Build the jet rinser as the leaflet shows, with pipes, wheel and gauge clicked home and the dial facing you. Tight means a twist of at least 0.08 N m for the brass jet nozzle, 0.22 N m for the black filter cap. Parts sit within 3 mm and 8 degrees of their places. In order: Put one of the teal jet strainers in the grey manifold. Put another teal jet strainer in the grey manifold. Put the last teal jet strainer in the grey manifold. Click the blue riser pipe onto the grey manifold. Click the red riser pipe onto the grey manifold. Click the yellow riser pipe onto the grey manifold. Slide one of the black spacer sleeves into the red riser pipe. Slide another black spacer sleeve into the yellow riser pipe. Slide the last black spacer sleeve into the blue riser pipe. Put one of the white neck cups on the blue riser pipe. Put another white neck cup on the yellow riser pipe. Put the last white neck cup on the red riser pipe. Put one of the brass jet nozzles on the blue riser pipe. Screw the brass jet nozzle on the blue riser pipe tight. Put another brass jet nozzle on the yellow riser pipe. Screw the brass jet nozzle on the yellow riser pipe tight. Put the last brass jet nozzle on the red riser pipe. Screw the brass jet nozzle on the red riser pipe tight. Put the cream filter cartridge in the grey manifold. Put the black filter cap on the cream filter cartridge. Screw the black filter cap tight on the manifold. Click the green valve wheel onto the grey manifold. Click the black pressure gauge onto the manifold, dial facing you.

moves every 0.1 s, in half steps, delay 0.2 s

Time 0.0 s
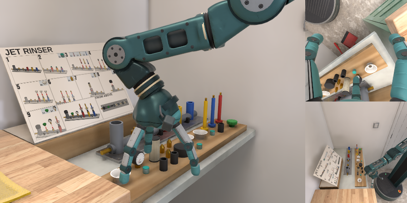C514 R509569395500600500404500528148t500416653i573542653m427542653e551486384

hold
R500502503501494501500t500506500i495497500m505497500
R499508504502486504500t500512500i490494500m510494500
R499512507503478505500t500511500i490494500m510494500
R498514509505470507500t500509500i491495500m509495500
R500512508505464507500t500506500i491495500m509495500
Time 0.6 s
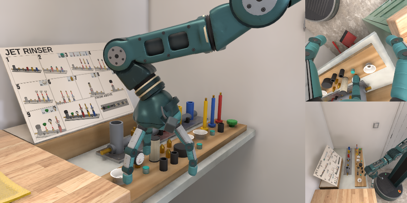C514 R509570396498600501403498522134t500425653i565538653m435538653e551487383

R502510507505462507500t500505500i491495500m509495500
R504508504503462505500t500505500i491495500m509495500
R504508501503464505500t500507500i491495500m509495500
R506506500504464504500t500508500i491495500m509495500
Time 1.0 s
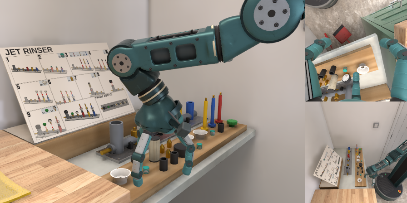C514 R508572397493600502400493497112t500433653i555532653m445532653e555493381

R507504498503462503500t500508500i490494500m510494500
R510500495503462503500t500508500i490494500m510494500
R512498492504464501500t500508500i490494500m510494500
R516498491504464501500t500508500i490494500m510494500
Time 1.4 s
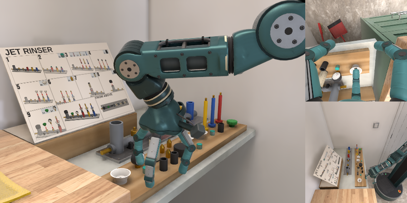C514 R510573397490599502406491468086t500443653i542524653m458524653e563501377

R515496489503462500500t500508500i489494500m511494500
R519494488503462497500t500511500i489494500m511494500
R519490485503462497500t500512500i489493500m511493500
R520490483503464497500t500513500i490494500m510494500
